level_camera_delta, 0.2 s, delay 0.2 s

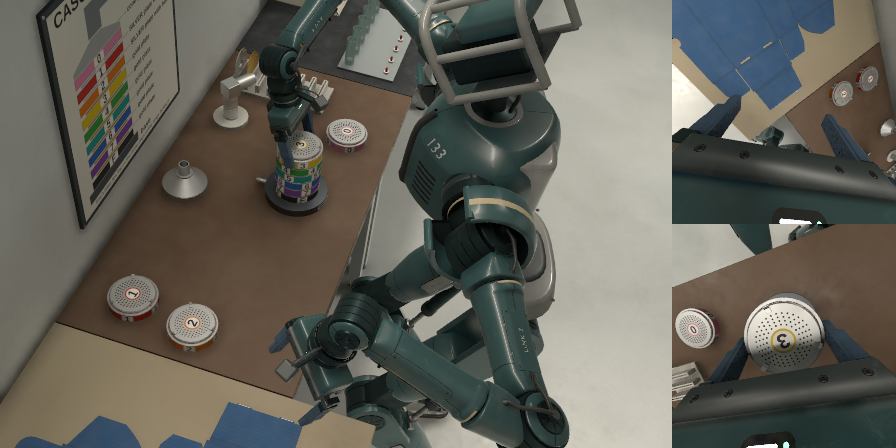R 30 1236 1314, 25 96 -10, -37 0 -93, 96. L 32 1127 679, -36 93 9, -42 -25 87, 110. Base. Camera 2141, 6 74 66, 100 -9 0

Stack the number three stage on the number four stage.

R500500500500500500514 L500500500
